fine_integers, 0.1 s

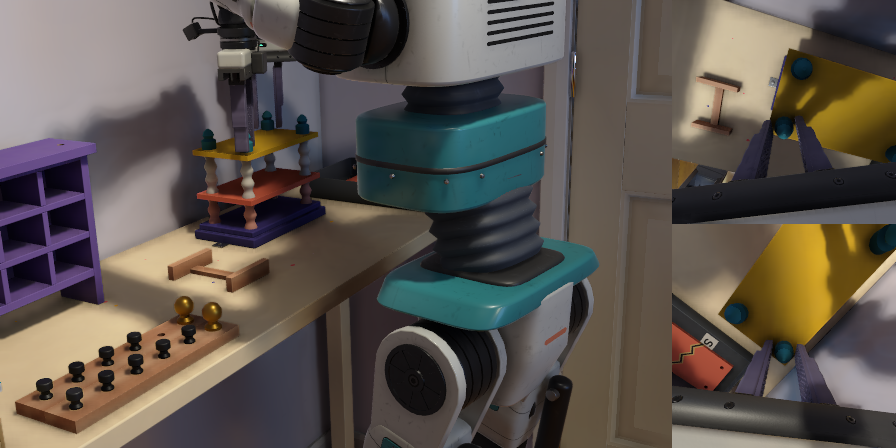R 603 -179 186, 0 0 -100, 75 67 0, 34. L 490 -12 187, 0 0 -100, 56 -83 0, 34. Base. Camera -673 1049 510, 64 -71 -29, -75 -66 -4
60269,-17880,18648,12819,28663,-15,3390,49013,-1245,18676,-30051,-9153,-55,3370,0,0,0

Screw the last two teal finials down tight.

60299,-17904,18616,5783,30857,-5,3390,49036,-1245,18663,-27098,-15918,9,3370,7,-2,0
